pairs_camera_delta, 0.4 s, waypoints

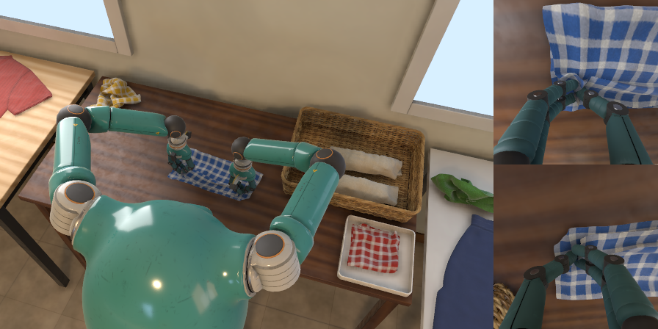R -16 88 1502, -2 59 81, -92 -33 22, 0, tips 0 -7 145, 12 3 145, -12 5 147. L -233 16 1547, -1 58 81, 91 34 -23, 0, tips 0 9 146, 12 -4 147, -12 -5 147. Base. Camera 2050, 2 -58 -81

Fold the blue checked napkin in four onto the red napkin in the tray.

R: position x=-1 y=+0 z=-2 thumb thumb_x=+0 thumb_y=+4 thumb_z=-2 index index_x=+0 index_y=-2 index_z=-1 middle middle_x=+0 middle_y=-5 middle_z=-2 | L: position x=-1 y=-1 z=-3 thumb thumb_x=+0 thumb_y=-8 thumb_z=-3 index index_x=+0 index_y=+5 index_z=-2 middle middle_x=+0 middle_y=+5 middle_z=-2
